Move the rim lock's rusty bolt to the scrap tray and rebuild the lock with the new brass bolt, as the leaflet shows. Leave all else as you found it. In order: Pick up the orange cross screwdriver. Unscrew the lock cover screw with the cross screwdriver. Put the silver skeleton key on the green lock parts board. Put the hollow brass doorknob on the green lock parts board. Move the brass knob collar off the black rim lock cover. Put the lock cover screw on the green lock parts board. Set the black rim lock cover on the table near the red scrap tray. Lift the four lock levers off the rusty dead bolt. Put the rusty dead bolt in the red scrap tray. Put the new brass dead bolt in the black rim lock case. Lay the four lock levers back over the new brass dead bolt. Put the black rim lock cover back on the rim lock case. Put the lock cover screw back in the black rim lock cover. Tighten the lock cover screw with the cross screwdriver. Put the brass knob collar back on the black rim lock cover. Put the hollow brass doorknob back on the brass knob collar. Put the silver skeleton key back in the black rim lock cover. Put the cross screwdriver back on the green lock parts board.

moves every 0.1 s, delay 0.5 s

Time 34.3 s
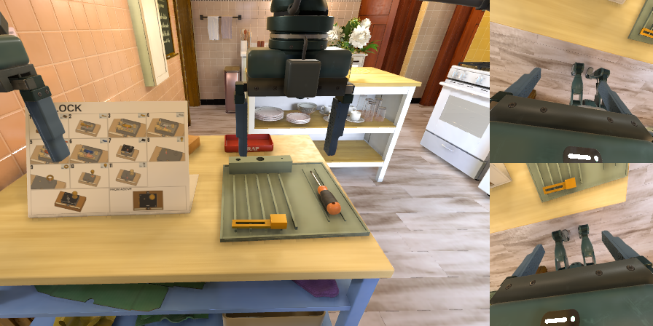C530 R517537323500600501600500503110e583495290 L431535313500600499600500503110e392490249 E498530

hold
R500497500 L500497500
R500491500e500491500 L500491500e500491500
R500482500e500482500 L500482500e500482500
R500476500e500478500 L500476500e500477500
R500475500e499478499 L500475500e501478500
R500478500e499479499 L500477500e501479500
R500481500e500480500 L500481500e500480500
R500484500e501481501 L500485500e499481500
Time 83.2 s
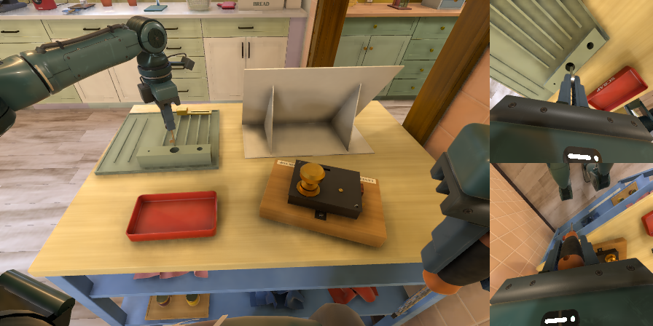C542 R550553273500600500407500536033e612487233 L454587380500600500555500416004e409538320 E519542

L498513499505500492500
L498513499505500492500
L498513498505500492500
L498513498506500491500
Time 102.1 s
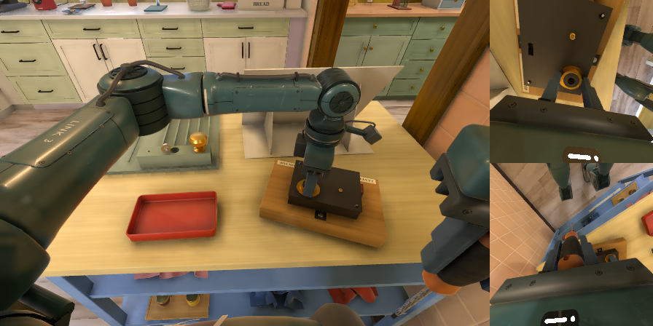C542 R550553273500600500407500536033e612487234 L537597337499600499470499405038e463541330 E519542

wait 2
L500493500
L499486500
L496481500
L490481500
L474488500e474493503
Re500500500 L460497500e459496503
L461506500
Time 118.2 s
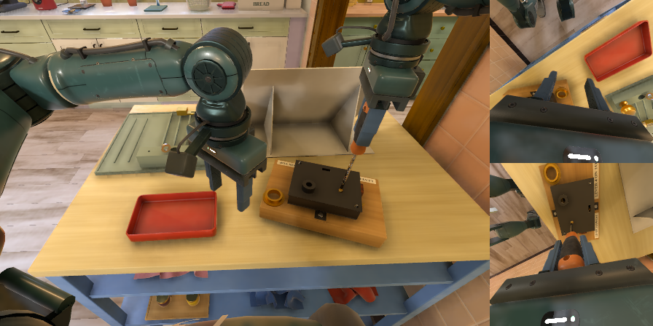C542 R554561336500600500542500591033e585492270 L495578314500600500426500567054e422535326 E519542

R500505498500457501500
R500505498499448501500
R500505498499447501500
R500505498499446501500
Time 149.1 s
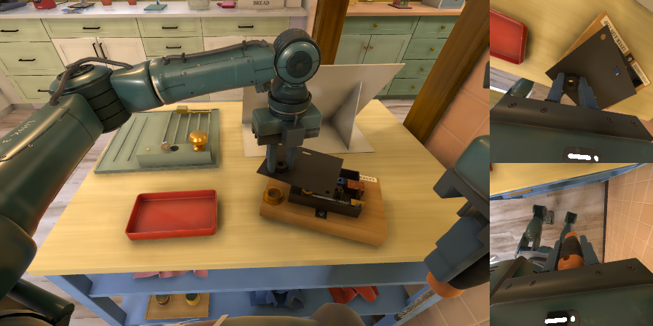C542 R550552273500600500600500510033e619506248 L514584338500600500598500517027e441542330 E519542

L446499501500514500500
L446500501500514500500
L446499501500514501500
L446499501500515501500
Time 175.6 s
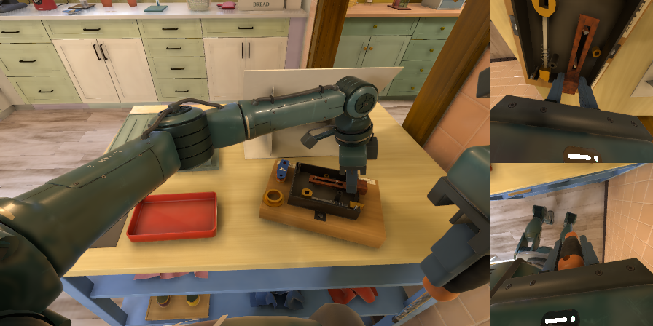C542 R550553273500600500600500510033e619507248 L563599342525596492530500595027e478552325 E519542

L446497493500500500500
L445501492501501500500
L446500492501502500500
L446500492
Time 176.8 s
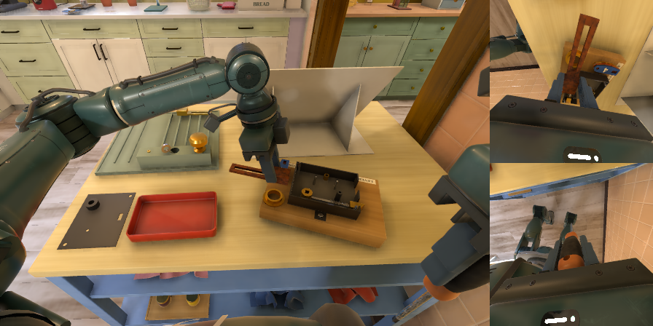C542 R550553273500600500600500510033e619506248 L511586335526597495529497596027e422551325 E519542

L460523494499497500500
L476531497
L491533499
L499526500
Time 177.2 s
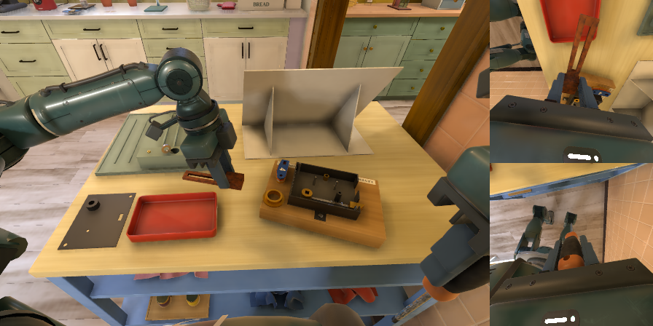C542 R550553273500600500600500509033e619507248 L487587331526597496520499598027e400548312 E519542

L500517500
L500508500
hold
hold
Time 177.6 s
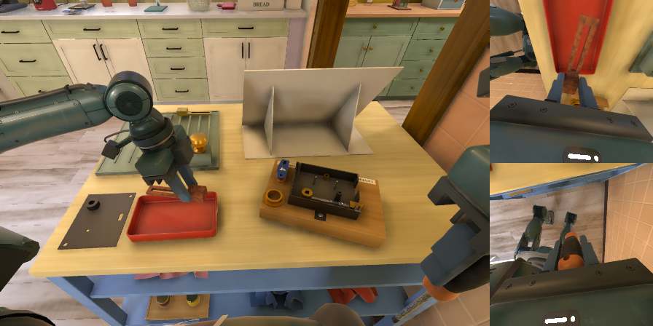C542 R550553273500600500600500509033e619507248 L473598330526596496516500599027e390549302 E519542

hold
hold
hold
hold
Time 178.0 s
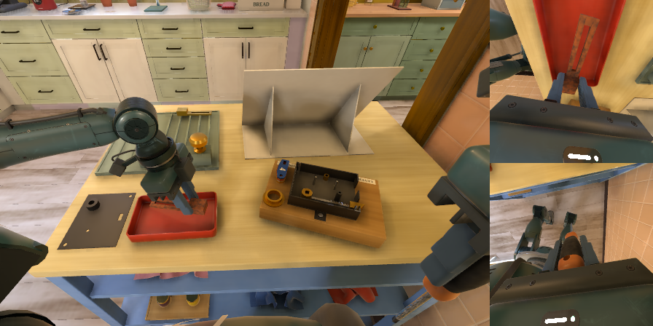C542 R550553273500600500600500509033e619507248 L473604330526596496516500599027e390550302 E519542

L499505500501499500500
L499512500
L499517500500499500500
L499518500
L499515500
L500510500
hold
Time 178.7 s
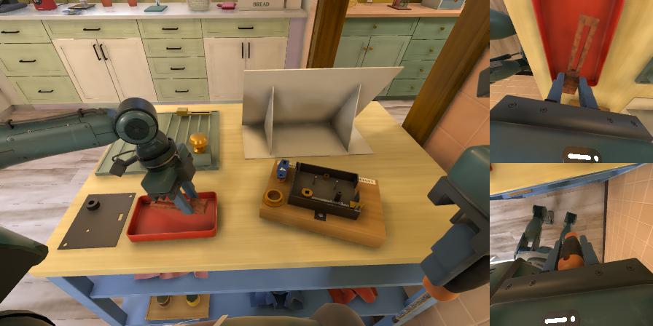C542 R550553273500600500600500510033e619507248 L473606330526597497515499599027e390551302 E519542

hold
L500499500
hold
L500500500
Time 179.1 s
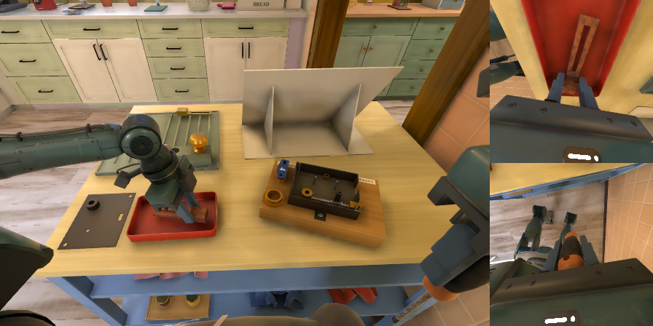C542 R550553273500600500600500510033e619507248 L473613330526597497514500599027e390553301 E519542

L500501500
L500503500
L500504500500499500500
L500504500
L500503500
L500499500
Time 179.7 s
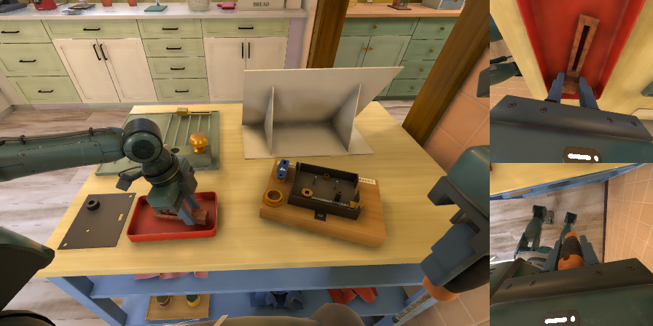C542 R550553273500600500600500509033e619507248 L473614330526597497514500599027e390553301 E519542

hold
hold
hold
hold
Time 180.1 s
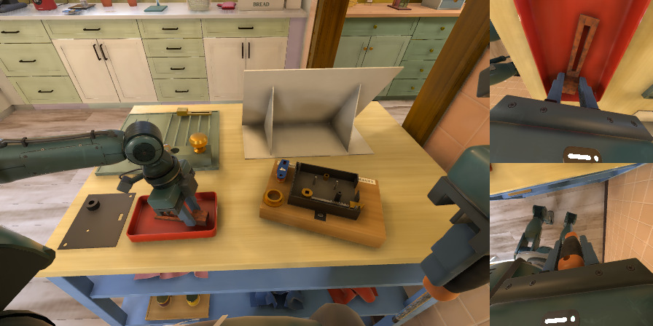C542 R550553273500600500600500509033e619507248 L473615330526596497513500599027e390553302 E519542

hold
L500500500500500500510
L500500500500500500509
hold
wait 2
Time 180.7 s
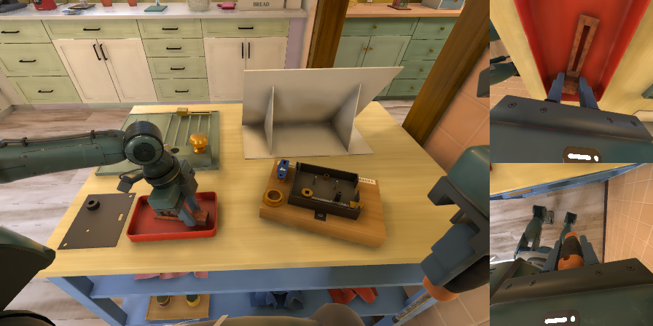C542 R550553273500600500600500510033e619507248 L473615330526597497513500599027e390553301 E519542

hold
L500491500
L500481499
L502473500
L504469500500502501500
L512467501502510505500
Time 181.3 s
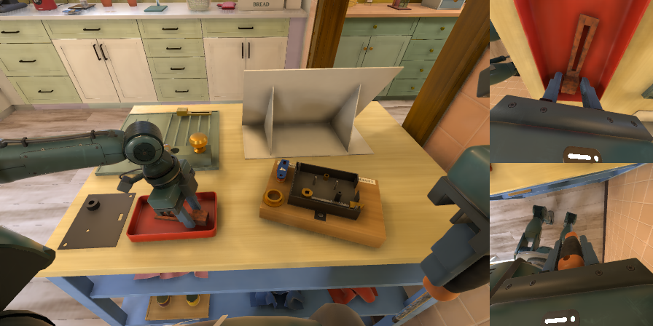C542 R550553273500600500600500510033e619507248 L473615330526597497513500599036e390553301 E519542

L520467501503518508500
L525464503504522510500
L527462503504523511500
L524466502504521510500
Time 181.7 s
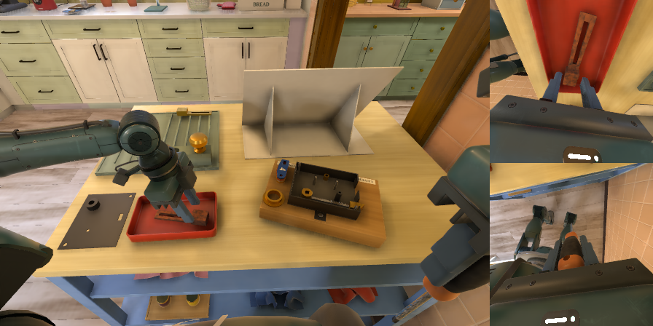C542 R550553273500600500600500509033e619507248 L473606330526597497514500599036e391551302 E519542

L521471502504518509500e536480524
L515479502503513506500e524477515
L509487501502508504500e515479508
L504494501e505488503
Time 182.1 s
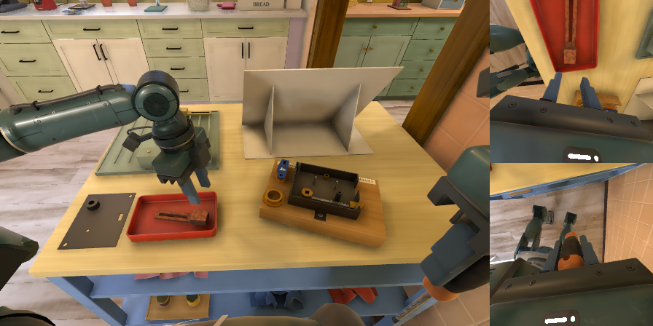C542 R550553273500600500600500510033e619507248 L482591331513599497540498592036e406550317 E519542

L501498500500501500500
hold
L500501500
hold
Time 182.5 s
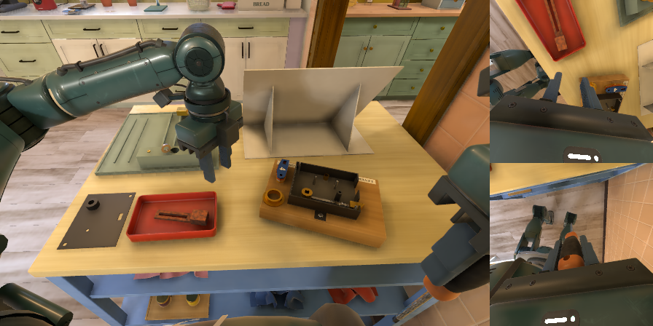C542 R549553273500600500600500510033e619506248 L490579332501600500561500579036e418541324 E519542

hold
hold
B498502497
B495505494
B492508490
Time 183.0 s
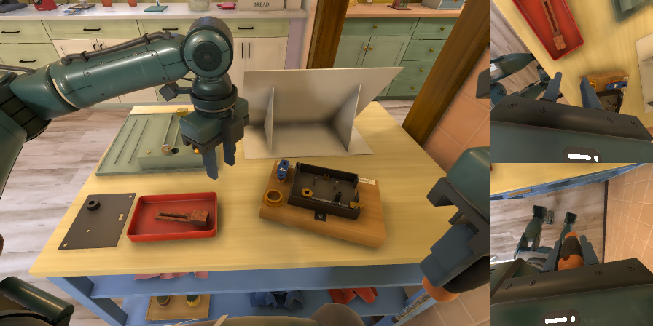C542 R550553273500600500600500509033e619507248 L491579332500600500563500578036e418541324 E519542

B490510487
B487512484
B485515482
B483517478
B481519475
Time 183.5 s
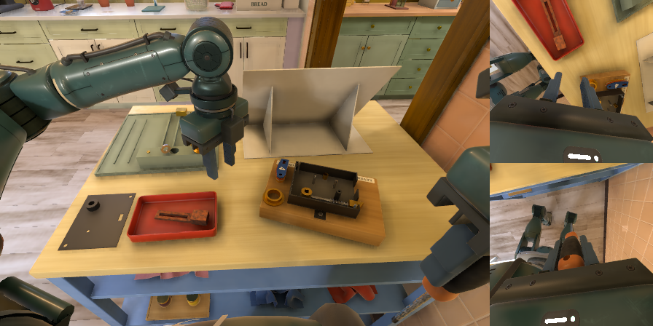C542 R550553273500600500600500510033e619507248 L491579332500600500563500578036e418541324 E519542

B479522472
B477524470
B475526468
B473527465
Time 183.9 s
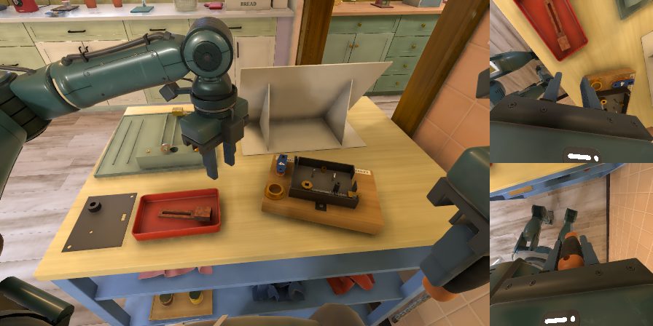C542 R550553273500600500600500510033e619507248 L491579332500600500563500578036e418541324 E519542

B471530462
B469532460
B468533459
B467535456
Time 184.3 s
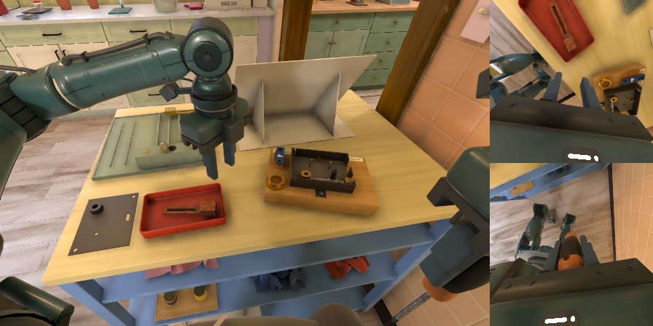C542 R550553273500600500600500509033e619507248 L491579332500600500563500578036e418541324 E519542

B466537454
B464538453
B464538453
B463539451
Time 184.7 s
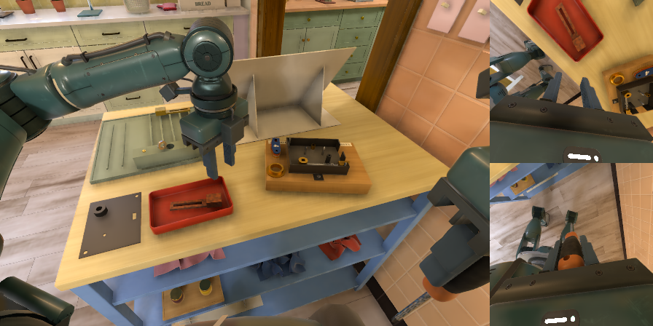C542 R550553273500600500600500509033e619507248 L491579332500600500563500578036e418541324 E519542

B462540450
B461541448
B461542448
B461542448
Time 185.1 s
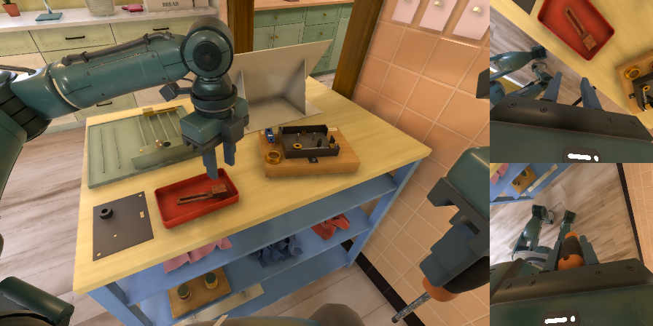C542 R550553273500600500600500510033e619507248 L491579332500600500563500578036e418541324 E519542

B460542448
B461541449
B461541449
B462541449
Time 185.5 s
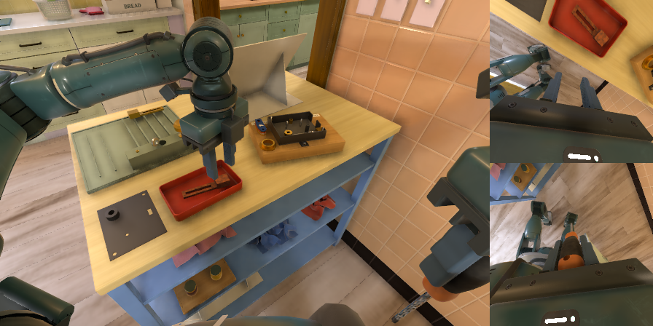C542 R550553273500600500600500509033e619507249 L491579332500600500563500578036e418541325 E519542

B462540450
B463540451
B463540450
B464538452
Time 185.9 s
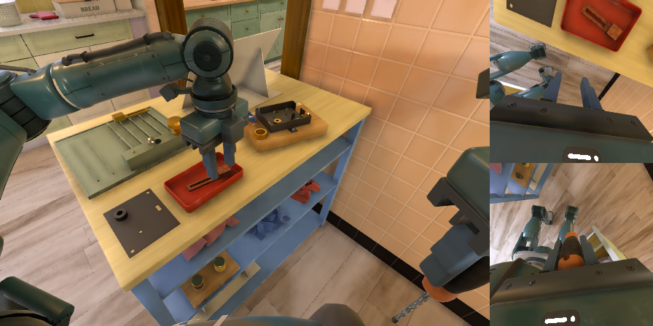C542 R549553273500600500600500509033e619507248 L491579332500600500563500578036e418541324 E519542

B465536454
B467535457
B468534458
B469532459
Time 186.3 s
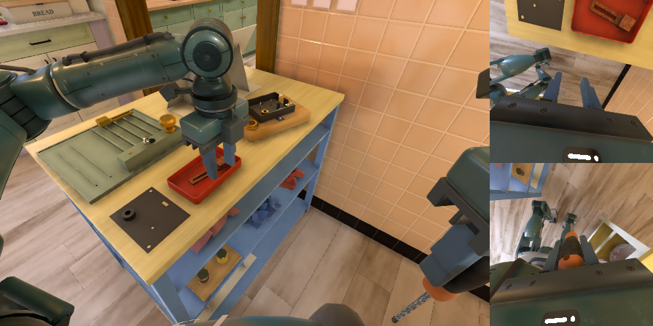C542 R550553273500600500600500509033e619507249 L491579332500600500563500578036e418541325 E519542

B470530462
B472529463
B474527466
B476525469
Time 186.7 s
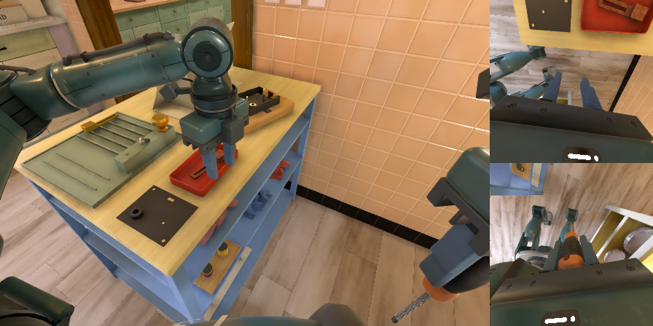C542 R550553273500600500600500510033e619507248 L491579332500600500563500578036e418541324 E519542

B477523471
B480520474
B482518477
B484516480
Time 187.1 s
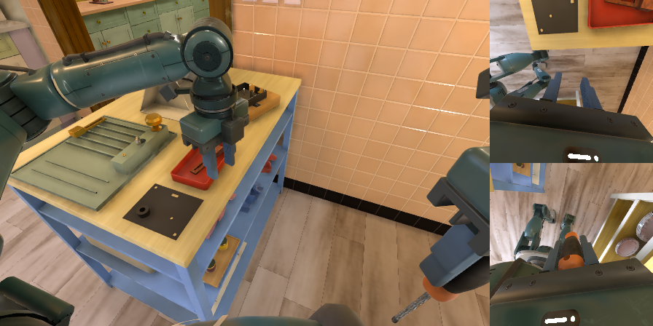C542 R550553273500600500600500509033e619507249 L491579332500600500563500578036e418541324 E519542

B487513483
B489511486
B492509489
B494506492
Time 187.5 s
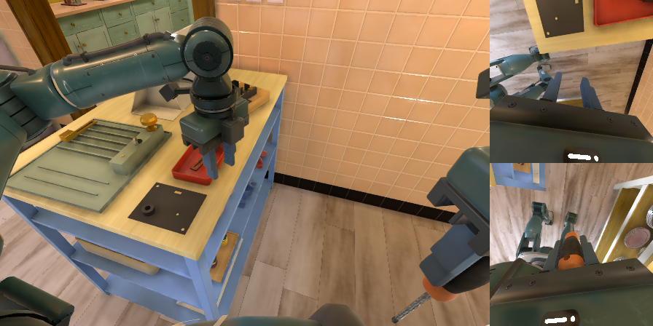C542 R550553273500600500600500509033e619507248 L491579332500600500563500578036e418541324 E519542

B496503495
hold
B500503499
B499507497
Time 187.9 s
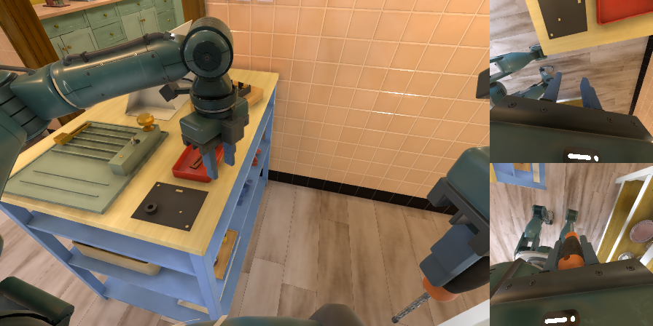C542 R550553273500600500600500510033e619507249 L491579332500600500563500578036e418541324 E519542

B498511495
B497514493
B497518492
B497522490
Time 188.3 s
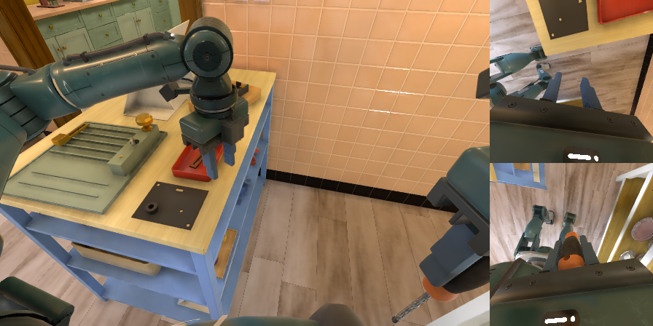C542 R549553273500600500600500510033e619507249 L491579332500600500563500578036e418541324 E519542

B496526489
B495529487
B495531486
B495533484
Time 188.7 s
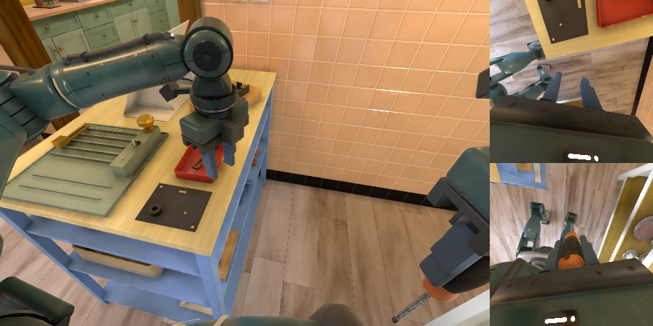C542 R549553273500600500600500510033e619507249 L491579332500600500563500578036e418541324 E519542

B495534484
B494536483
B494538483
B494538483
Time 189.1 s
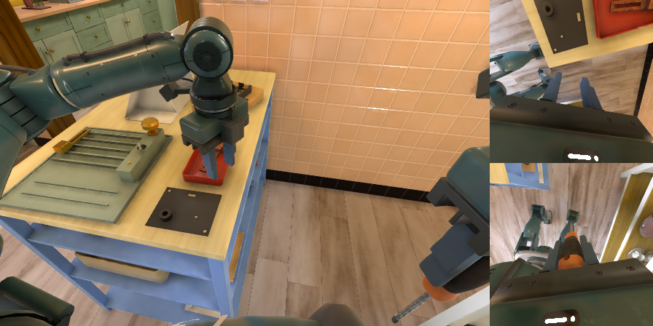C542 R550553273500600500600500509033e619507249 L491579332500600500563500578036e418541324 E519542

B494538483
B495537483
B495536483
B494535483
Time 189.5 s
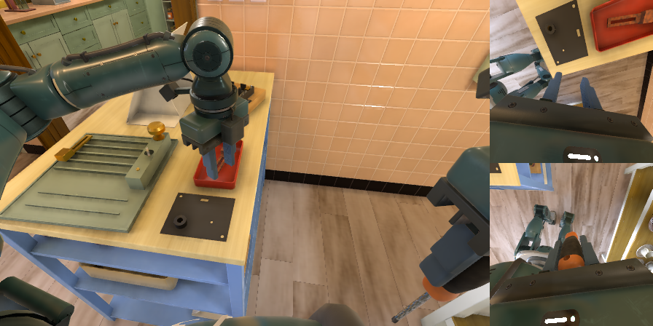C542 R550553273500600500600500510033e619507249 L491579332500600500563500578036e418541324 E519542

B494534484
B495533485
B496530487
B496527488
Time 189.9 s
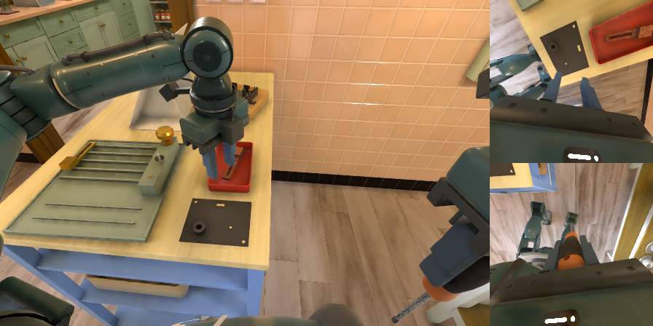C542 R550553273500600500600500509033e619507248 L491579332500600500563500578036e418541324 E519542

B496524489
B496521490
B497517492
B498513494
